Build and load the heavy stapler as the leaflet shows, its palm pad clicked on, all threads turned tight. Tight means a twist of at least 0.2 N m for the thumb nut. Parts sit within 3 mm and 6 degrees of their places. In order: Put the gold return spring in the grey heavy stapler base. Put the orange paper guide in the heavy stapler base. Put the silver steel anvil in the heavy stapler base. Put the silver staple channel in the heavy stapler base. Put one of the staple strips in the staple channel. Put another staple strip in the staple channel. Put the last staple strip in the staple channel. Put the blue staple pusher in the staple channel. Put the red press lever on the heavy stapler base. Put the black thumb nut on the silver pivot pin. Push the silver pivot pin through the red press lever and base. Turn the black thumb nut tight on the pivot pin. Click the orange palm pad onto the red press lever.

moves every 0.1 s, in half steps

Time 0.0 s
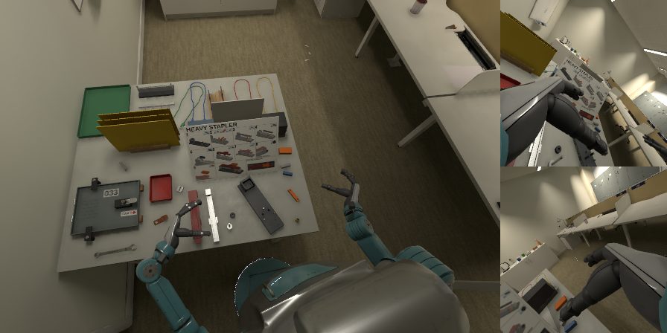C564 R590717342443535574581509558096t515488623i521606624m504606625e635707231 L462705300593515533534491407096t515512623i521394624m504394625e465717204

hold
R500504500 L500506500e494502496
R500518500e500516500 L500518500e486512488
R500534500e500532500 L500534500e480526485
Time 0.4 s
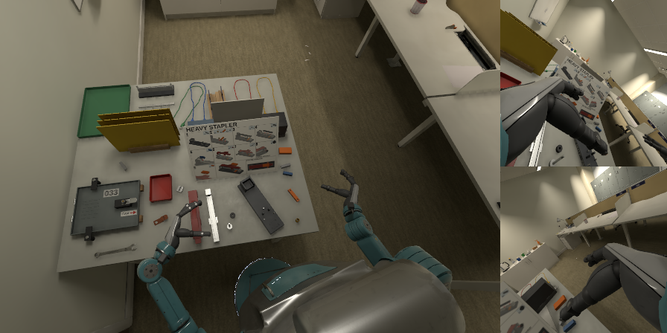C564 R590720342443535574581509558096t515488623i521606624m504606625e635708231 L462707300593515533534491407096t515512623i521394624m504394625e464718203

R500546500e497540499 L500548500e480536485
R500554500e494542496 L498554501e483538486
R500552500e494542496 L500550500e486536488
R500546500e497540499 L500544500e487536490
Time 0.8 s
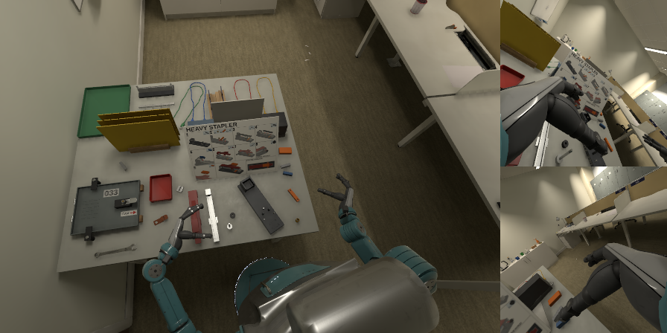C564 R589731342443535574581509558096t515488623i521606624m504606625e634717230 L462718300593515533534491407096t515512623i521394624m504394625e460726200

R500542500e498538501 L500542500e488536492
R500540500e500538500 L500540500e488536492
R500536500e500538500 L500536500e485536491
R500526500e503534503 L500526500e481532491
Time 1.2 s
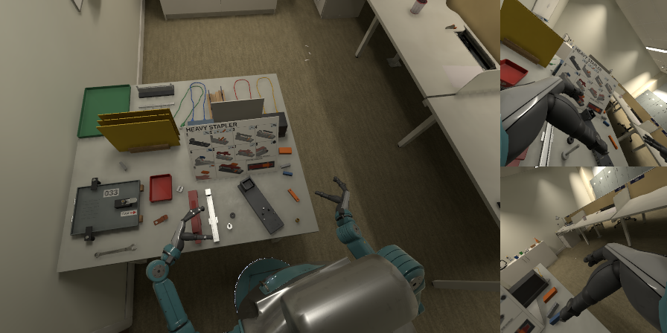C564 R590739342443535574581509558096t515488623i521606624m504606625e634726230 L462727300593515533534491407096t515512623i521394624m504394625e457733198

Le486514493
hold
hold
hold
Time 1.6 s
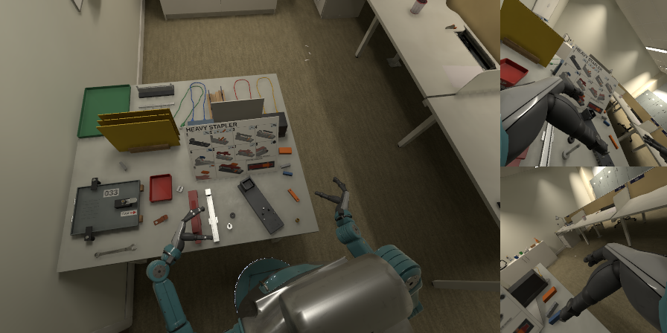C564 R590740342443535574581509558096t515488623i521606624m504606625e635728231 L462727300593515533534491407096t515512623i521394624m504394625e455735197

L500502500
Rt500502501i500498501m500497500
R496502500499496498500t500505501i500497501m500498500
R492502501498488494500t500520504i499487503m500493501
R486504502496480491500t500502501i500497501m500497500
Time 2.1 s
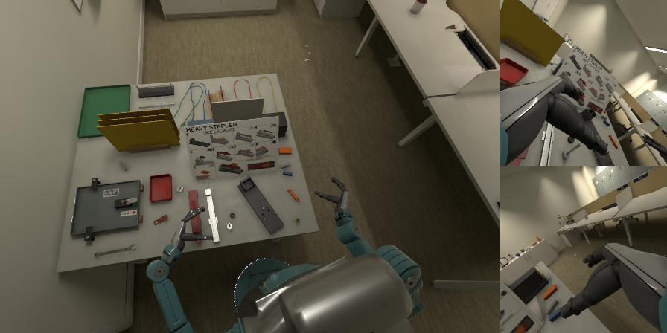C564 R589740342442536573580509560096t515492624i521603625m504604625e637727232 L462727300593515533534491407096t515512623i521394624m504394625e455735197

R479504502494474487500
R475504502491468484500
R474504505491466484500 L500500500
R472506506493466483500e562458573
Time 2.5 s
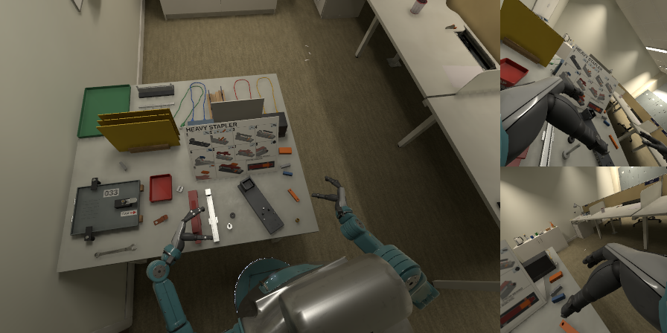C564 R584741342432545558567505574094t515493624i521601626m504601625e649721243 L462727300593515533534491407096t515512623i521394624m504394625e455735197

R471506504493466483500
R471506504493466483500
R472504506493466483500
R471506504495466483500
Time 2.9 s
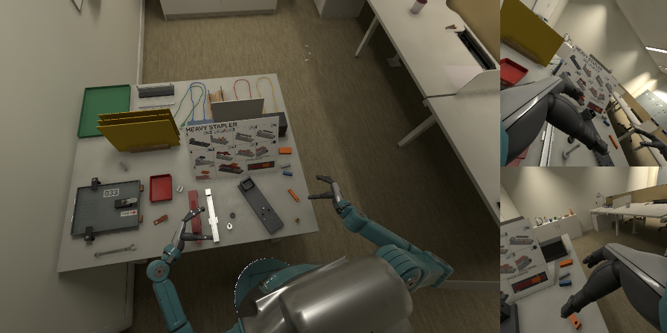C564 R577743342426558535544502590094t515492624i521601626m504601625e659711259 L462727300593515533534491407096t515512623i521394624m504394625e455735197

R468504503497466482500
R468504503499466483500
R471506504501466482500
R471506504503466481500
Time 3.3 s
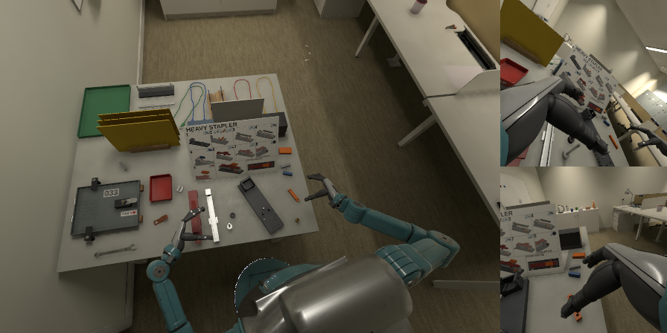C564 R570745342428568515520498598094t515492624i521601626m504601625e662702275 L462727300593515533534491407096t515512623i521394624m504394625e455735197

R468506503505466482500
R468506503505466482500
R468504503504466483500
R468504503504466483500
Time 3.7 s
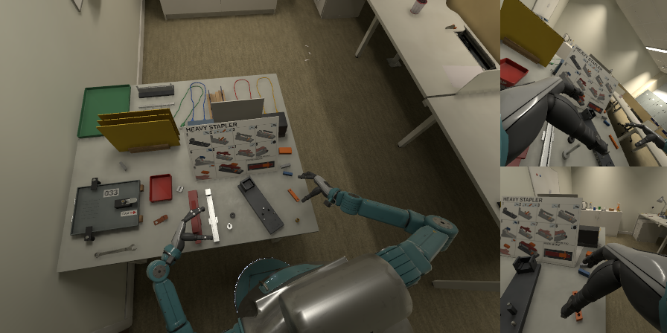C564 R563746342436577501494494600094t515492624i521601626m504601625e661697286 L462727300593515533534491407096t515512623i521394624m504394625e455735197

R468506503503466481500
R468506503505466481500
R468504501505466482500
R468504501505466482500
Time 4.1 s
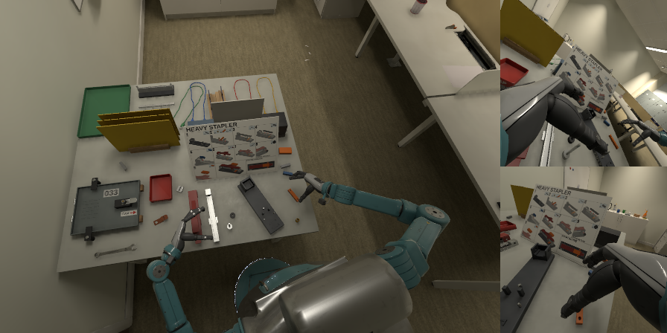C564 R557748342449585489468493595094t515492624i521601626m504601625e656697295 L462727300593515533534491407096t515512623i521394624m504394625e455735197

R466506502505466482500
R466506502505466482500
R470506500507468486500
R480502500505480491500
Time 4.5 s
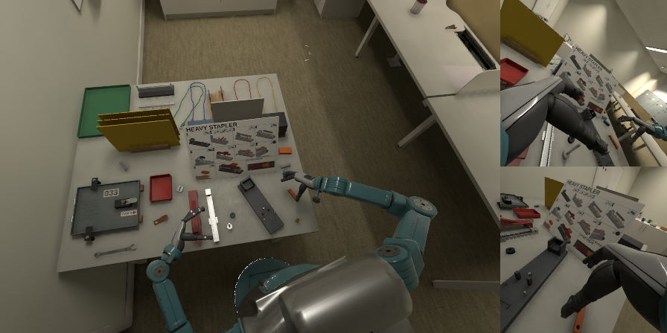C564 R551750342463591481445495583094t515492624i521601626m504601625e649699303 L462727300593515533534491407096t515512623i521394624m504394625e455735197

hold
hold
hold
R487504501507486497500
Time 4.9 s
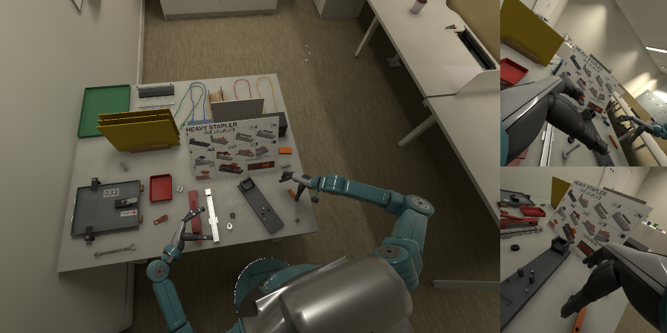C564 R550750342465592481443495582094t515492624i521601626m504601625e648700303 L462727300593515533534491407096t515512623i521394624m504394625e455735197

R474506500512472493500
R467506499515466489500
R467506499516466491500
R469508498516466491500
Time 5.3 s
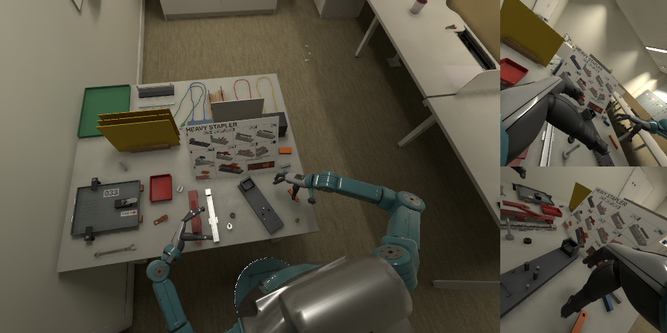C564 R544751342475596484425492566094t515492624i521601626m504601625e642702308 L462727300593515533534491407096t515512623i521394624m504394625e455735197

R469506498516466491500
R467506499518466490500
R466508497518468490500
R468508496516468491500
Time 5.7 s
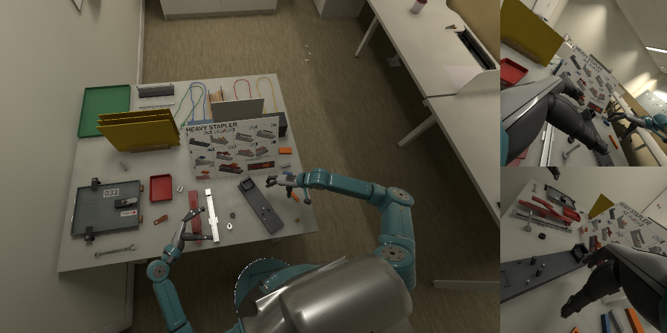C564 R537753342486599491411491544094t515492624i521601626m504601625e634703313 L462727300593515533534491407096t515512623i521394624m504394625e455735197

R471506497516466491500
R469506498516466491500
R469506498516466491500
R469508498517466493500
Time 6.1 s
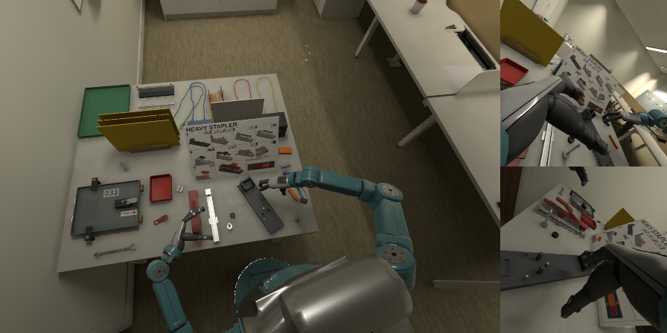C564 R531754342494600500402494519094t515492624i521601626m504601625e626704317 L462727300593515533534491407096t515512623i521394624m504394625e455735197

R470508496517466495500
R470508496516468497500
R471508497517468499500
R471508497518466501500
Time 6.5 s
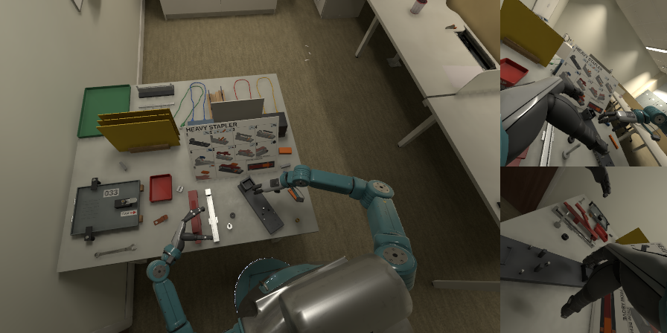C564 R524756341495599512400495493094t515492624i521601626m504601625e619704320 L462727300593515533534491407096t515512623i521394624m504394625e455735197

R472508497519466503500
R473506498519466503500
R472508497519466503500e476496510
R471508497517466504500
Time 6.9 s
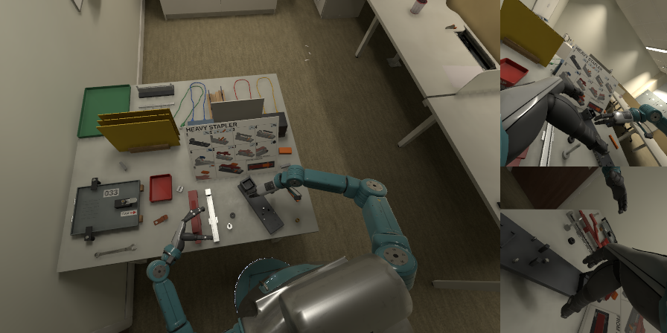C564 R518758341488597523406497467094t515492624i521601626m504601625e614704321 L462727300593515533534491407096t515512623i521394624m504394625e455735197

R473508498517468504500
R477512497514472503500
R481518497512476502500
R487518499509484501500
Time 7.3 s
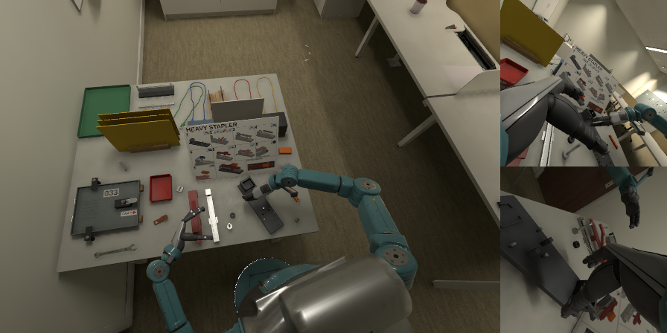C564 R513760341481593530415499448094t515492624i521601626m504601625e609705322 L462727300593515533534491407096t515512623i521394624m504394625e455735197

R494516501
R498508501501498502500
hold
hold
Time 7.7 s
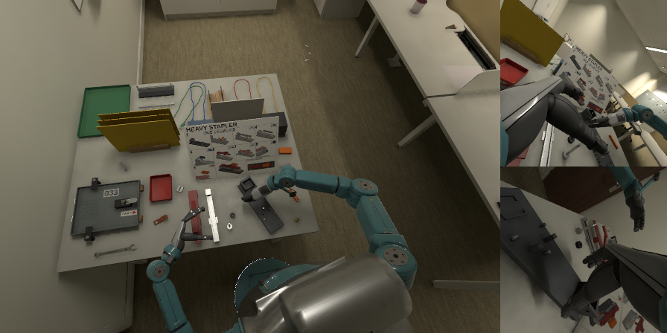C564 R512762341479593531417500445094t515492624i521601626m504601625e608706322 L462727300593515533534491407096t515512623i521394624m504394625e455735197

hold
R500510500
R500518500
R499530503502500499500
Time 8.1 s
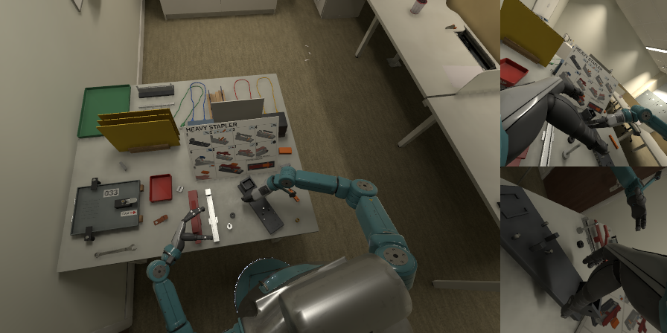C564 R512764341479593531417500445094t515492624i521601626m504601625e607707321 L462727300593515533534491407096t515512623i521394624m504394625e455735197

R498536505
R496536506
R494530507t500502500m500497500
R496522506t500504500i500498500m500495500
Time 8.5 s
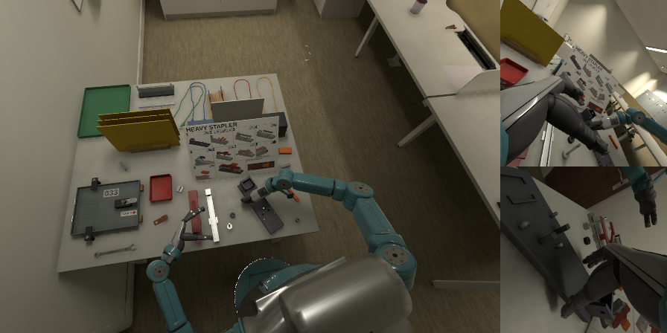C564 R511772342479593532417500445094t515492624i521601626m504601625e605710320 L462727300593515533534491407096t515512623i521394624m504394625e455735197

R498514505m500495500
Ri500497499m500495500
Ri500497499m500495500
Rt500496499i500497499m500495500
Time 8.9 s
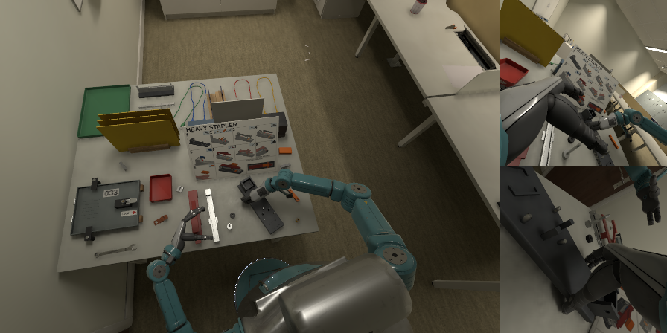C564 R511773343479593532416500445083t515497625i521597625m504594625e604710319 L462727300593515533534491407096t515512623i521394624m504394625e455735197

Ri500495500m500495500
Ri500494500m500501500
Rt500498500i500494500m500501500
Rt500503501i500498501m500499500
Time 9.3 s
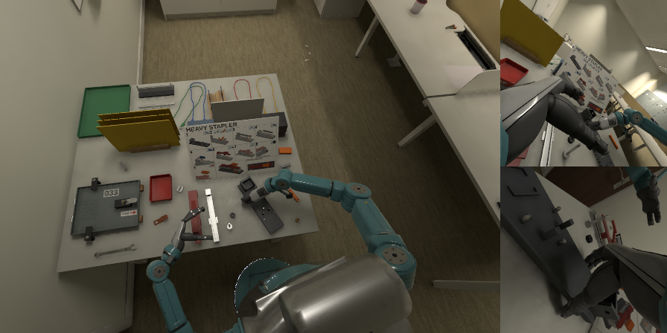C564 R511773343479593532417500445086t515492624i521592625m504594625e604710319 L462727300593515533534491407096t515512623i521394624m504394625e455735197

Rt500510502i500495501m500496500
Rt500518502i500490501m500494500
Rt501521501i500486500m500492499
Rt500513501i500490501m500495500
Rt500502501i500500502m500503501
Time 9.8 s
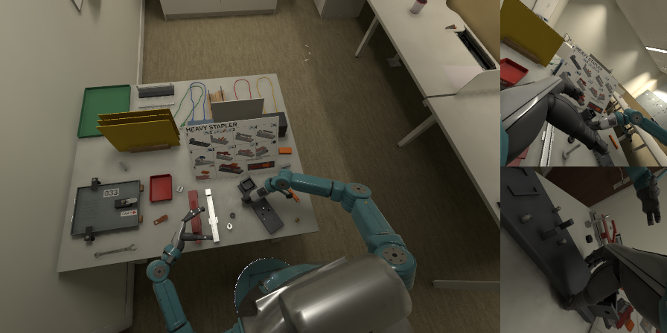C564 R510773343479593532417500445076t515501626i521591626m504592625e604710319 L462727300593515533534491407096t515512623i521394624m504394625e455735197

Rt500492499i500509500m500510500
Rt500489498m500511500
Rt500489497i500510497m500509499
Rt500494499i500506499m500504500
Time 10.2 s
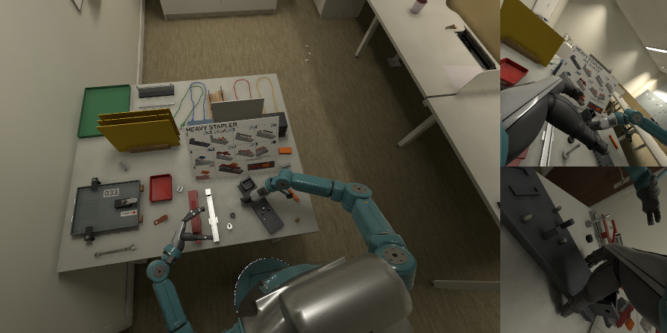C564 R511773343479593532416500445095t515492624i521601625m504603626e604710319 L462727300593515533534491407096t515512623i521394624m504394625e455735197

Rt500498500
hold
Ri500499500
hold
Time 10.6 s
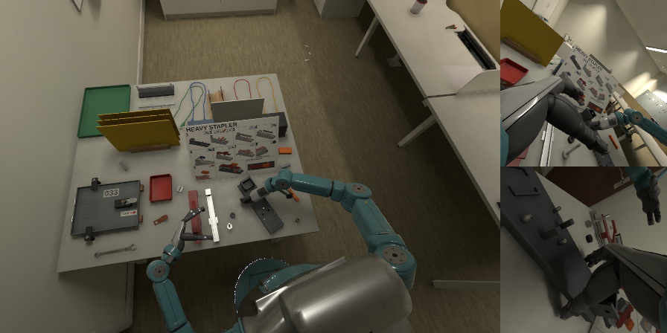C564 R511773343479593532416500445096t515490624i521604625m504604626e604710319 L462727300593515533534491407096t515512623i521394624m504394625e455735197

hold
R500498500
R500488500
R500474500t500502501i500498501m500497500
R500456496
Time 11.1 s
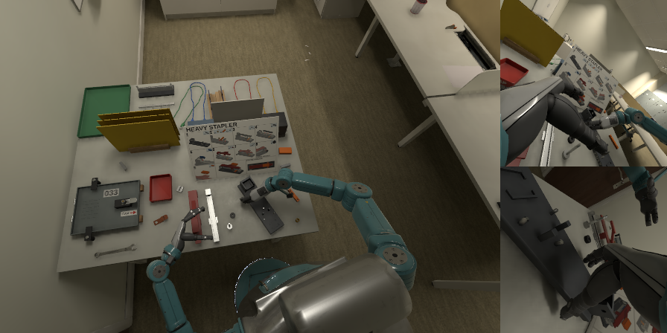C564 R511772343479593532416500445096t515490624i521604625m504604626e604709320 L462727300593515533534491407096t515512623i521394624m504394625e455735197

R504448494
R506464493497502499500
R503484492
hold
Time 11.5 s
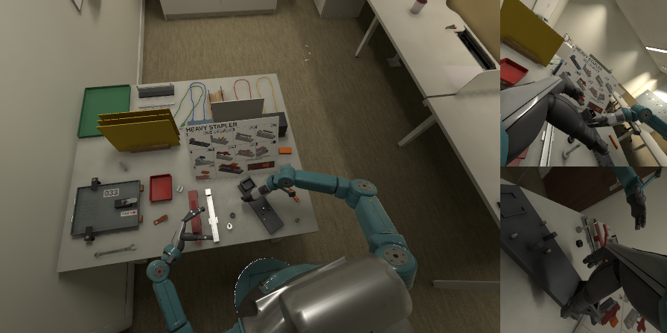C564 R511763341480593531416500446095t515492624i521602626m504601626e607707321 L462727300593515533534491407096t515512623i521394624m504394625e455735197

hold
hold
R500514500
R501528502500498500500
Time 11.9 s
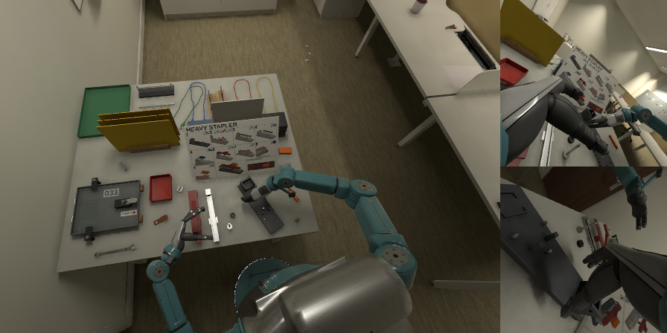C564 R512765341480593531416500446095t515492624i521602626m504601626e607707321 L462727300593515533534491407096t515512623i521394624m504394625e455735197

R497538503
R496542506t500503500i500498500m500498500
R496534506501500502500t500505500i500495500m500496500
R496522506m500496500
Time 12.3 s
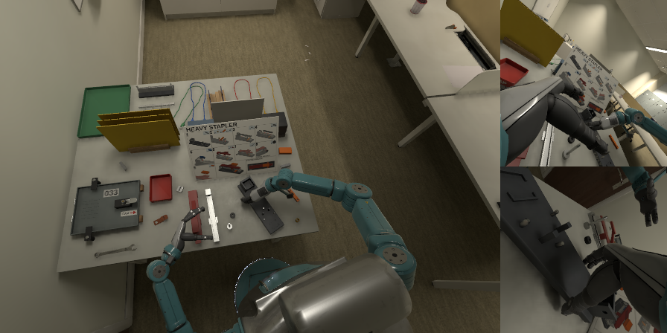C564 R511772342479593531417500445090t515495625i521599626m504600626e604710319 L462727300593515533534491407096t515512623i521394624m504394625e455735197

R497510503t500504500i500496500m500496500
Rt500505500i500496500m500496500
Rt500505500i500496500m500496500
Rt500505500i500496500m500496500
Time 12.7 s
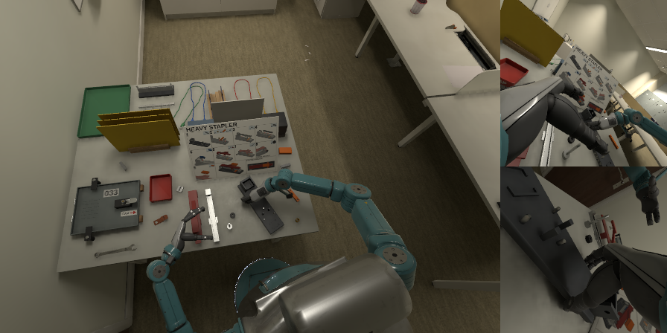C564 R511773343479593531417500445079t515500624i521593626m504594626e604711319 L462727300593515533534491407096t515512623i521394624m504394625e455735197

Rt500499500i500496500m500495500
Ri500501500m500495500
Rt500506500i500498500m500499499
Rt500516501i500494501m500499500
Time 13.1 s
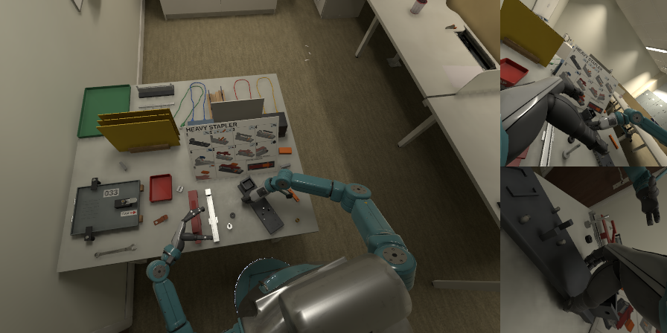C564 R510773343479593531417500445077t515500624i521592626m504592625e604711319 L462727300593515533534491407096t515512623i521394624m504394625e455735197

Rt500522500i500488501m500495500
Rt501521500i500487501m500492500
R502500499500502500500i499486500
R509500501500506500500e510494502
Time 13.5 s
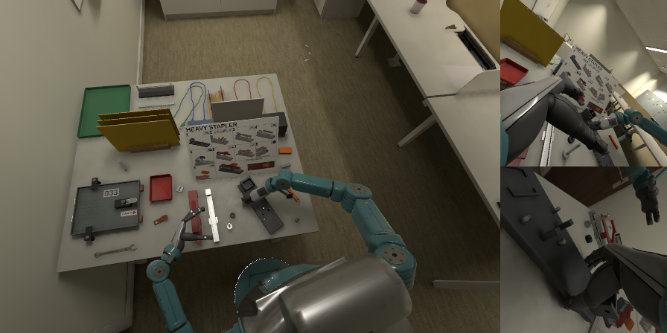C564 R511773343479593531416500446075t515503625i521592626m504593626e604711319 L462727300593515533534491407096t515512623i521394624m504394625e455735197

R521500504500514500500e522492501
R534500509499522498500m500491499
R546500511499526498500
R551500513500528500500t505516500i500483501m500488500
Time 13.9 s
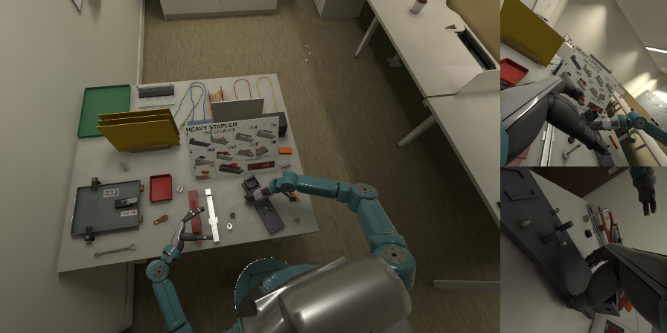C564 R517773344484593534409499459075t512505625i521594625m504596625e610710319 L461727300593515533534491407096t515512623i521394624m504394625e455735197

R551500513500530500500
R550500511499530498500
R545500509501526497500
R536502508500520500500t506516500m500487499
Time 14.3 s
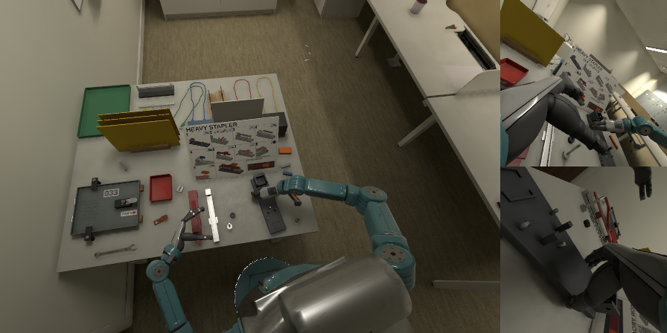C564 R525773346491593536403499476075t513505625i522594625m504596626e618711316 L462727300593515533534491407096t515512623i521394624m504394625e455735197

R527502506500514500500t503508500i499491501m500493500
Rt499500500i499500500m499500500
Rt500499500i500501500m500501500
Rt500498500i500501500m500501500
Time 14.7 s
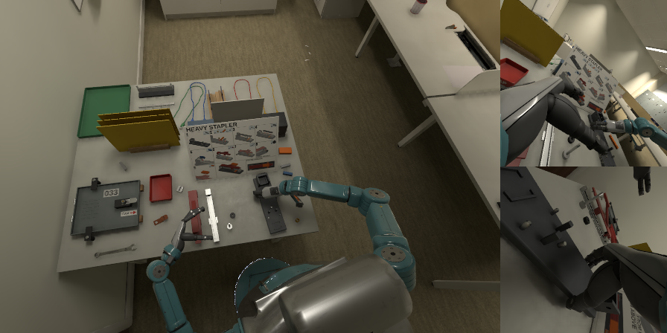C564 R527773346492593537402499480079t512504625i522597625m504599625e620711315 L462727300593515533534491407096t515512623i521394624m504394625e455735197

Rt500497500i500501500m500501500
Rt500497500i500501500m500501500
Rt501490500i500506500m500506500
Rt502490500m500507500
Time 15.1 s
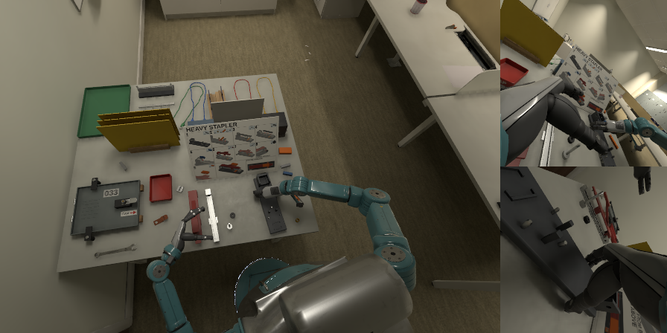C564 R528773347493593537402500481091t513497625i522603625m504603625e620711315 L462727300593515533534491407096t515512623i521394624m504394625e455735197

Rt502492499
Ri499499500m499500500
Rm500496500
Rt501499500m500496500
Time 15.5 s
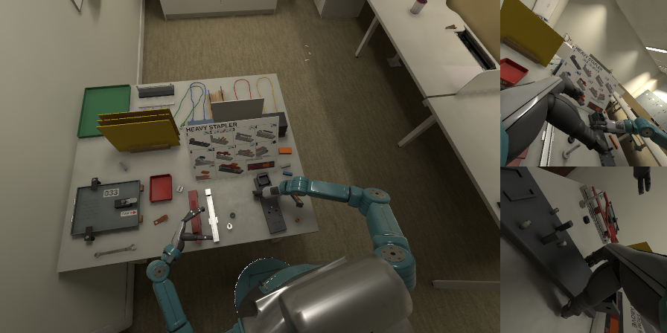C564 R527773347492593537402500481096t514492624i521602625m504604625e620711315 L462727300593515533534491407096t515512623i521394624m504394625e455735197

hold
hold
hold
hold
R500488500i500503499
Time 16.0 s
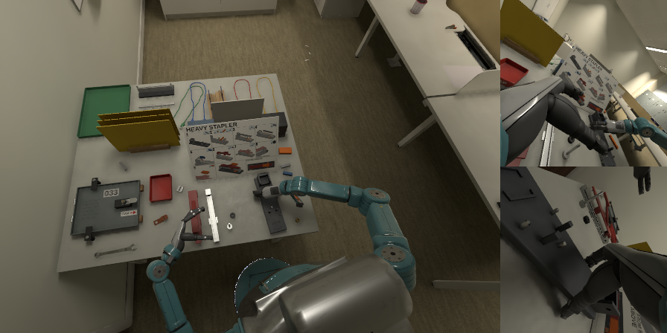C564 R527773347492593537402500481096t515491624i521601626m504603625e620711315 L462727300593515533534491407096t515512623i521394624m504394625e455735197

R500470500
R500448500
R500432500i500501500
R500438500
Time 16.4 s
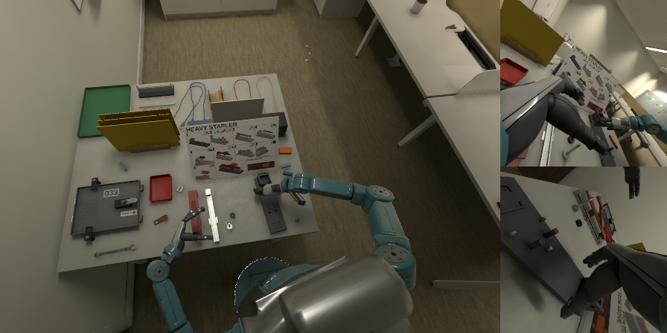C564 R528763347492593537402500481096t515491624i521602626m504603625e622707316 L462727300593515533534491407096t515512623i521394624m504394625e455735197

R500454500
R500476500
hold
hold
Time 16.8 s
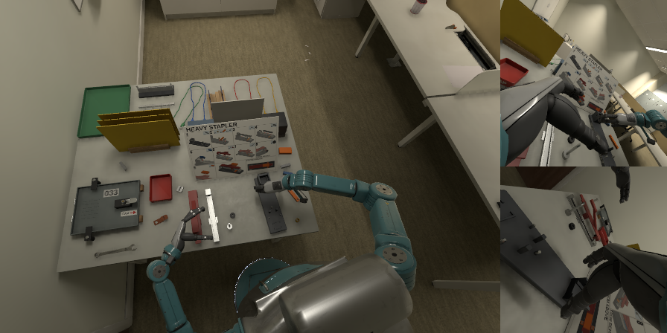C564 R528757347493593537402500481096t515491624i521602625m504603625e623705318 L462727300593515533534491407096t515512623i521394624m504394625e455735197

hold
Rm500499500
Rt500499500i499501500m500485499
Rt500498499i497503499m500457485
Rt500497499i495503499m501446461
Rm502460454
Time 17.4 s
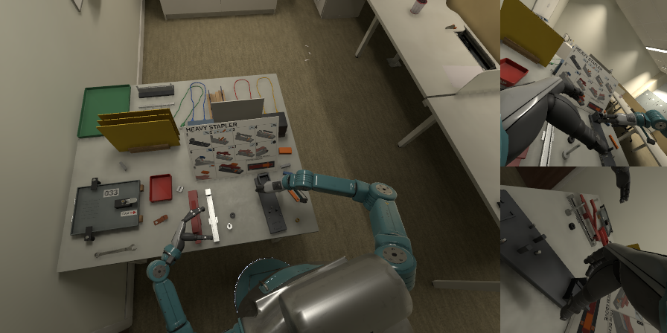C564 R528757347493593537402500481078t515489623i518604625m504560610e623705318 L462727300593515533534491407096t515512623i521394624m504394625e455735197

Rm502483465
hold
Rt500499500
Rm500500498
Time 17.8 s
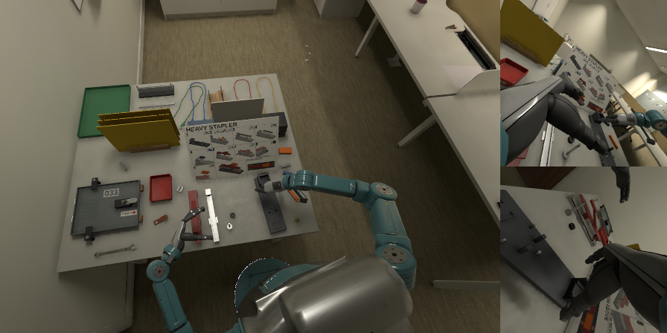C564 R528757347493593537402500481072t515488623i516605624m506543575e623705318 L462727300593515533534491407096t515512623i521394624m504394625e455735197

hold
hold
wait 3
R506496493499502498500t500506502i500490502
R513492486497504499500t500512501i500485501
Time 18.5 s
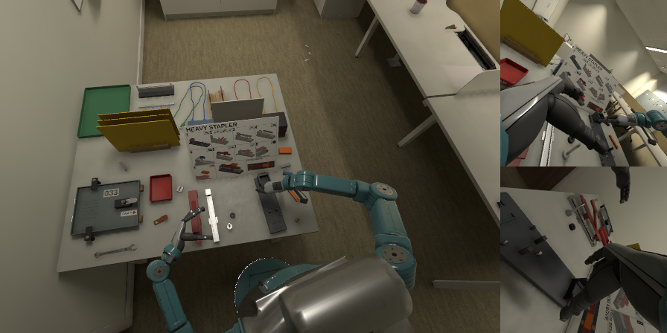C564 R528757346493593536402500482067t515490624i516600625m506544574e623705317 L462727300593515533534491407096t515512623i521394624m504394625e455735197

R526488474496506500500t500513501i500484501
R536484463494510501500t500511500i499488500
R542486456494512501500i499488500
R546490454493512499500i500488500
